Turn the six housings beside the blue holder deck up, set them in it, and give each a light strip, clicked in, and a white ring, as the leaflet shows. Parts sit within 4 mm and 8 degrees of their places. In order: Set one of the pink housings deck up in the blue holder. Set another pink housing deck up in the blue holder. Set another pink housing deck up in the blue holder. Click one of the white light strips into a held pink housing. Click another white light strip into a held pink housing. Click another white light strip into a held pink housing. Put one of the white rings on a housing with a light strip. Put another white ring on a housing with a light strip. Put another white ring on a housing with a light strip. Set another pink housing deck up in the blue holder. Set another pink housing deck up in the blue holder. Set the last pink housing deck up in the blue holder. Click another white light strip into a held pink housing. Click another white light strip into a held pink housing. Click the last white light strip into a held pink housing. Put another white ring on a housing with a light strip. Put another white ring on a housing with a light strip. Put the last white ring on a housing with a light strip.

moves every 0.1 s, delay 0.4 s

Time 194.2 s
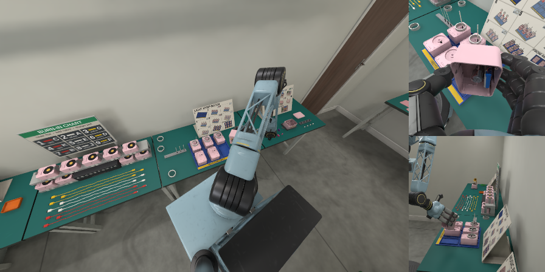C553 R571729421422554532541506591077t500449675i530549678m500549678r470549678e580585389

R522510496506514506500
R518515497505512504500
R514522498504509503500
R510526499503506502500e514531496
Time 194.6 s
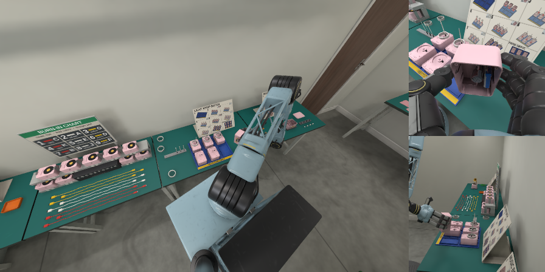C553 R583731420427542554562505579077t500449675i530549678m500549678r470549678e596592381

R506533499502504502500e510536499
R503536499
R501538499
R500536500
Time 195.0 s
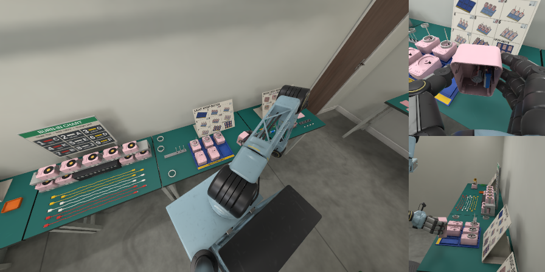C553 R589739419433535566571504570077t500449675i530549678m500549678r470549678e605603377

R499528500
R500517500
R501508499
hold
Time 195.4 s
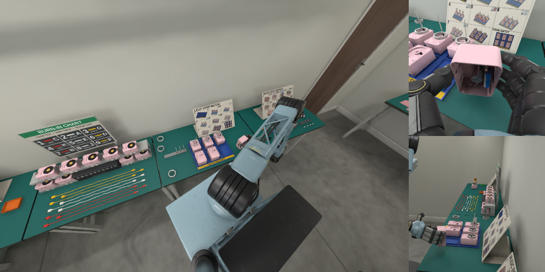C553 R590754419434534567572504569077t500449675i530549678m500549678r470549678e608618377

hold
hold
R499500500500501499500
R500503500
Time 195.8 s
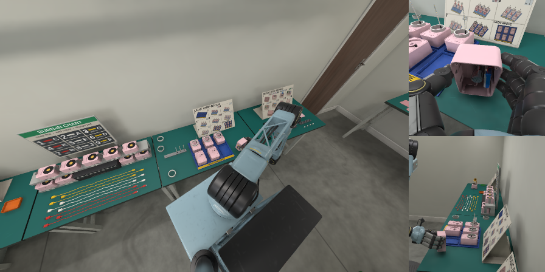C553 R590759419434534567572504569077t500449675i530549678m500549678r470549678e609623376

R500504500
R500505499
R499505499
R499506499500501500500
R500506500
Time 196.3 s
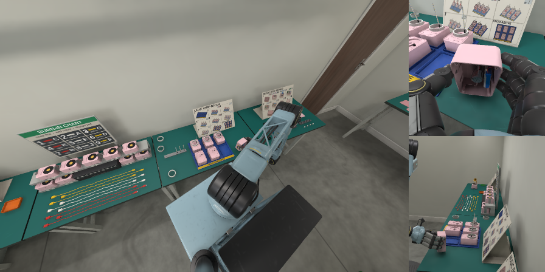C553 R590760419435534568573503568077t500449675i530549678m500549678r470549678e609623376

R500506500
R500505500e496505503
R500499500e501499501
hold
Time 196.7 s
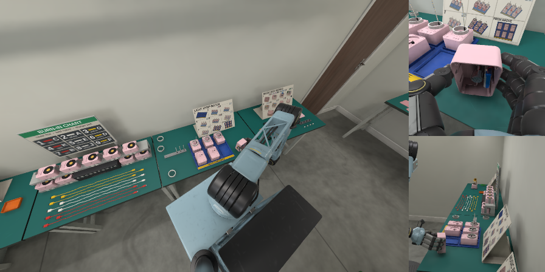C553 R590762419435534568573503568077t500449675i530549678m500549678r470549678e609625376

hold
hold
R499500500
hold
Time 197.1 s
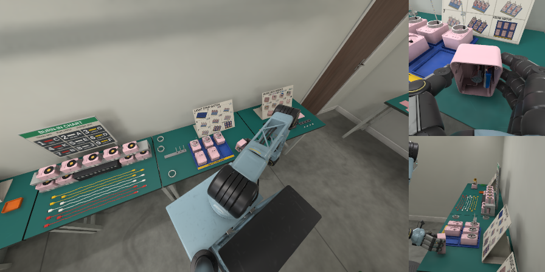C553 R590764419436534568574503568077t500449675i530549678m500549678r470549678e609627376

hold
Re506498496
Re512497489
Re515498486
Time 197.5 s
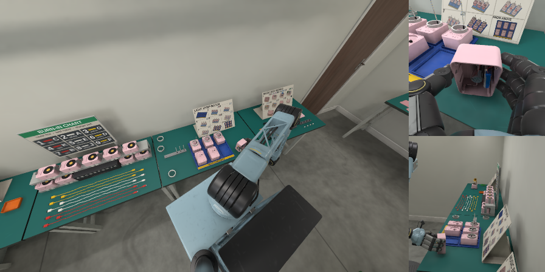C553 R590763419436535568574503568077t500449675i530549678m500549678r470549678e609626376

Re516498486
R500500500t500514498i500492499m500492499r500492499e512498488
Rt500502500i500499500m500499500r500499500e507497493
R500499500t500499500i500501500m500501500r500501500
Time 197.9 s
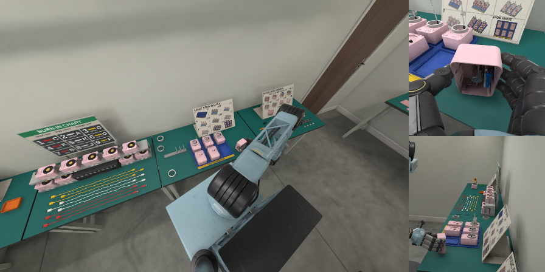C553 R590762419436535568574503568077t500449675i530549678m500549678r470549678e612625374

hold
Ri500501500m500501500r500501500
Rt500499500i500501500m500501500r500501500
R500499500499500499500t500496500i500504500m500504500r500504500
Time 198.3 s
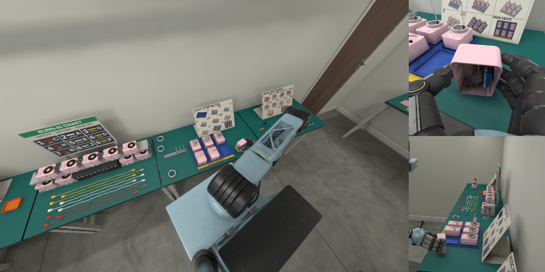C553 R590763419436535568574503568079t500448675i530550678m500550678r470550678e616624369

R499499500497500497500t500492500i500508500m500507500r500508500
R499498501493501495500t500490500i500509500m500509500r500509500
R498498502489501491500t500493500
R497497503486500489500
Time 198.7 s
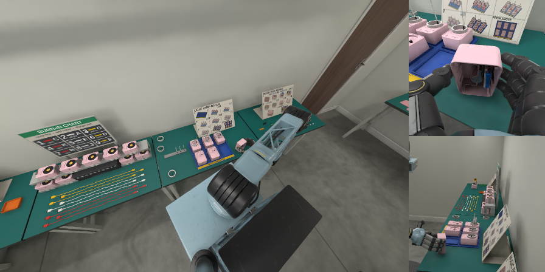C553 R590762419436535568574503568083t500446675i530552678m500552678r470552678e616624369

R496497504484500488500
R497497504484501487500
R497497503484501487500
R497497503484500487500
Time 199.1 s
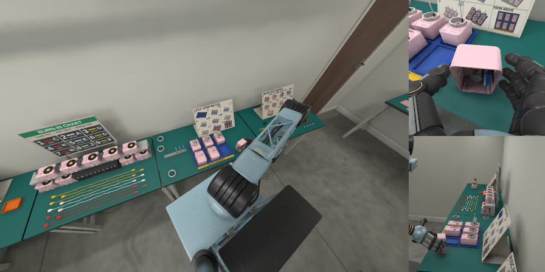C553 R590762420441551563575505566099t500438676i530560678m500560678r470560678e610613375

R497498504484500486500
R496498505484500486500
R495499504483500487500e446478523
R495499504483500487500
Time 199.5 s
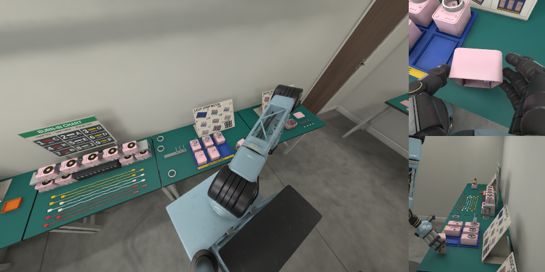C553 R589762421453573550576506564100t500437676i530561678m500561678r470560678e595599384

R496499504484500486500
R496498504484500486500
R496499504484500487500
R496500505484500487500e439503517
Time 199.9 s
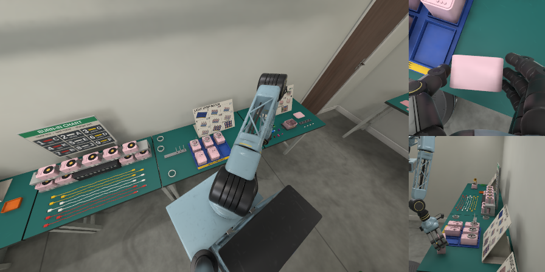C553 R588762422466588533578507563100t500437676i530561678m500561678r470560678e581591391

R496500505484500486500e440508515
R496500504484500486500e436514514
R496500504484500486500e434520512
R495501504483499486500e435528510
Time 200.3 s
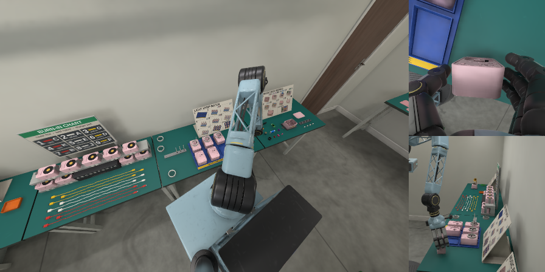C553 R587761423485598510579506561100t500437676i530561678m500561678r470560678e553588400

R496501504483499486500e434537508
R497501504484499486500
R496502504484499486500
R496502504483499486500
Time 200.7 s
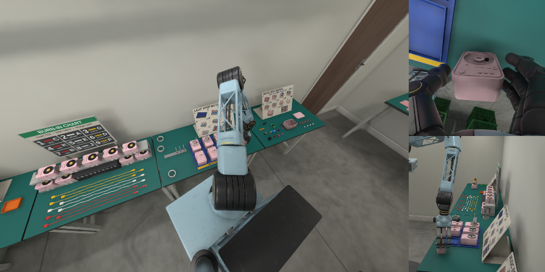C553 R586761424503599488580505560100t500437676i530561678m500561678r470560678e528595404

R497502503483500486500
R497501503484499486500
R497502502484499486500
R497503502483499487500
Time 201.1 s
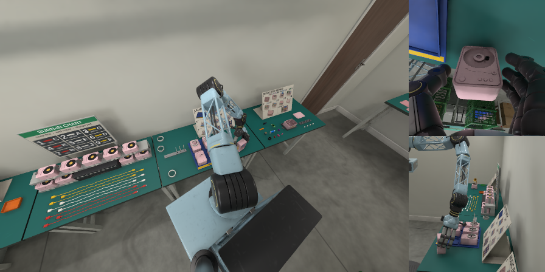C553 R586761426521592467580503559100t500437676i530561678m500561678r470560678e504613405

R497503502483499487500
R498503503483499487500
R498502502484499487500
R498503502484499487500
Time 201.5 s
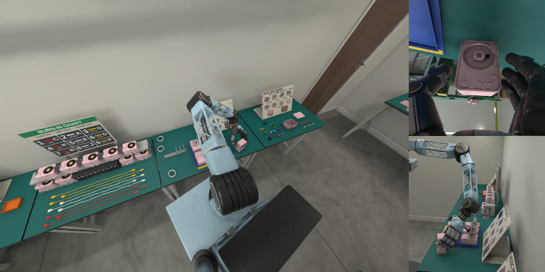C553 R585761427536579450581501559100t500437676i530561678m500561678r470560678e494628404

R498503502484500488500
R499503501485500489500
R500502500489500492500
R499501499493499495500
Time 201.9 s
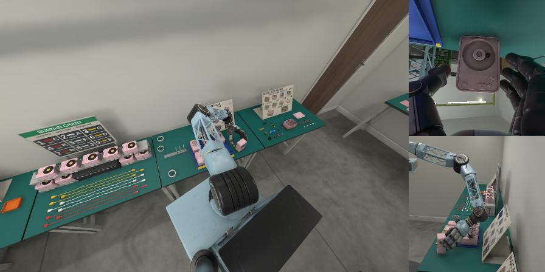C553 R584761428549559435580500560100t500437676i530561678m500561678r470560678e493648401

hold
R500501499499500499500
hold
hold
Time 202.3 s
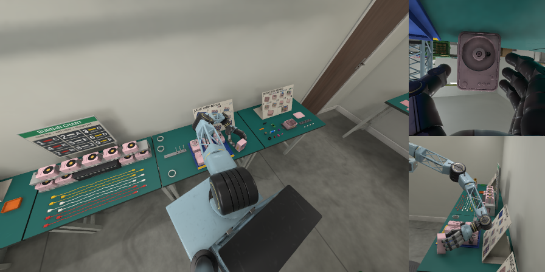C553 R583761428556539427580500560100t500437676i530561678m500561678r470560678e500666397

R503500497t500506500i500497500m500497500r500497500
R507501495499500500500t500509500i500494500m500494500r500494500e499504497
R508501494t500512500i500490500m500490500r500491500
R507501495499499500500t500509500i500489500m500489500r500489500
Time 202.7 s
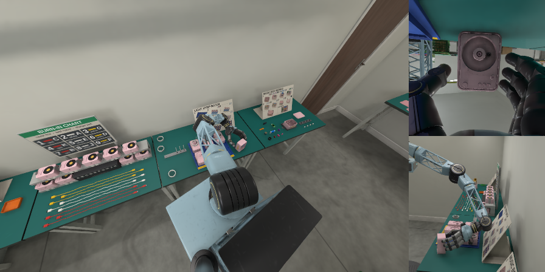C553 R583761428556537426580500561100t500437676i530561678m500561678r470560678e500667397

Rt500506500i500495500m500495500r500495500
Rt500498500i500495500m500495500r500495500
Rt500504500i500498500m500498500r500498500
Rt500516498i500492499m500492499r500492499
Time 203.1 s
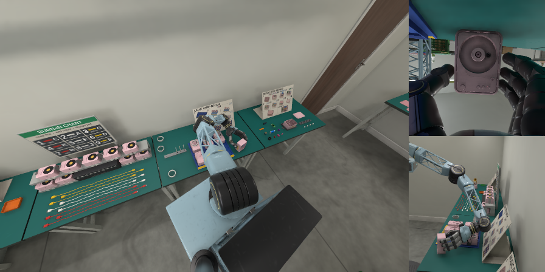C553 R586762426556537426579500561081t500447676i530552678m500552678r470552678e500668397

Rt500528496i500488499m500488499r500488499
Rt500530494i500486498m500485498r500486498
Ri500484498m500484498r500484498
Rt500527495i500485498r500485498
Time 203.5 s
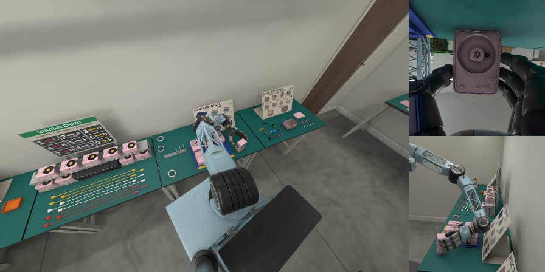C553 R586762426557536426579500561078t500448676i530549678m500549678r470549678e500668397

R500498499501501501500t500524496i500486499m500486499r500486499
R496491498506502505500t500523497i500487499m500487499r500487499
R491483496511502509500t500522497
R486479495515503511500t500521497
R484481493516503511500i500488499r500488499
R485483494517504511500
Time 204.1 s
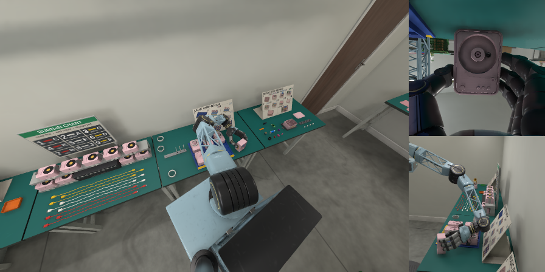C553 R587762426556537426579501561076t500450675i530549678m500549678r470549678e500667397

R486485493517504512500m500488499
R486487493517504512500
R487489493517504511500
R486491494517504510500e501446499
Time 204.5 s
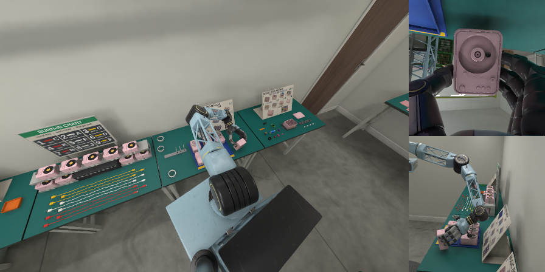C553 R582755424547558433582501558076t500449676i530549678m500549678r470549678e489646400

R486492493517504511500e507445498
R487494493518504511500
R488496493518504511500
R487498492518504510500
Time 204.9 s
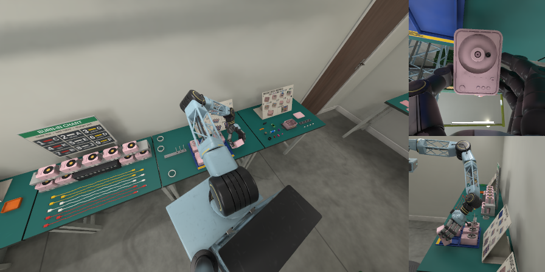C553 R575751421531581450585501553076t500449676i530549678m500549678r470549678e485616401

R487500492518504509500
R487501493517504509500e553454497
R489502494516503509500e554462496
R491503494513503507500e551472496
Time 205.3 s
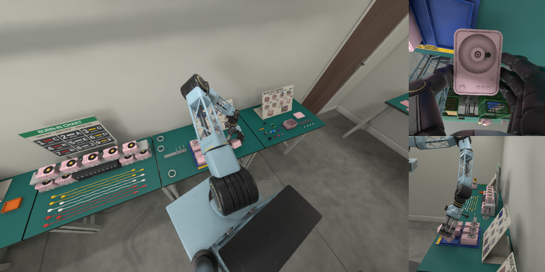C553 R569749418515595472587501549076t500449676i530549678m500549678r470549678e495593400

R492503495511502506500e545480496
R493502496509502505500e541486496
R494503497509502505500e540490496
R494504496508502505500e534494497
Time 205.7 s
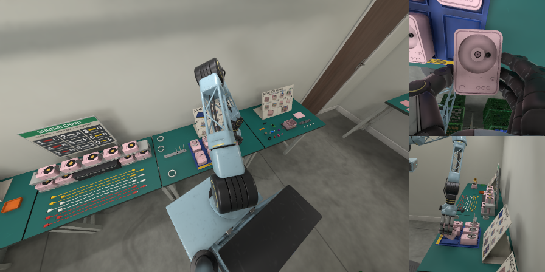C553 R563751416503600494589500545076t500449676i530549678m500549678r470549678e515577398

R494505495508502505500e514503501
R493505496509502504500e491511505
R493506496510502504500e477518508
R493508496510502504500e472524509
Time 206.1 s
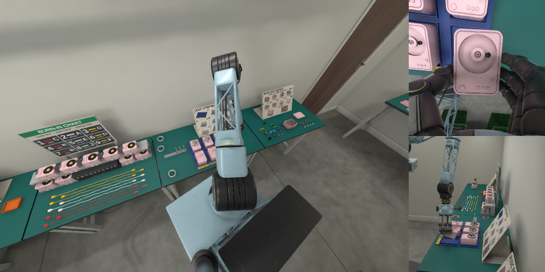C553 R560752415496600508591500542076t500449676i530549678m500549678r470549678e530573397

R492513496512502505500e472534511
R492519495513502505500e479540513
R495524496510502503500e490540512
R497524498505501502500e497531509
